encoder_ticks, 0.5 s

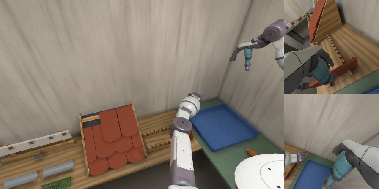R joints 122 52 -68 81 -101 98 -154, 722 -382 762, 0 0 -100, 100 0 0, 119, tips 21 -14 152, 30 130 154, 6 130 155. L joints 93 -13 -101 28 81 -99 142, 826 -132 183, 3 -23 -97, 17 -96 23, 28, tips 22 -34 153, 30 -82 155, 6 -83 154. Torso joints 554. Base. Camera -30 324 1182, 79 -7 -61, -13 -99 -5
3433,2636,1275,2967,897,3162,300,119,21,-14,152,30,130,154,6,130,155,3109,1898,902,2372,2964,926,3661,28,22,-34,153,30,-82,155,6,-83,154,554,0,0,2048

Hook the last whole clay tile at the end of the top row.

3431,2636,1274,2967,898,3161,300,119,21,-14,152,30,130,154,6,130,155,3077,1876,892,2320,2949,956,3644,28,22,-34,153,30,-82,155,6,-83,154,555,0,0,2048
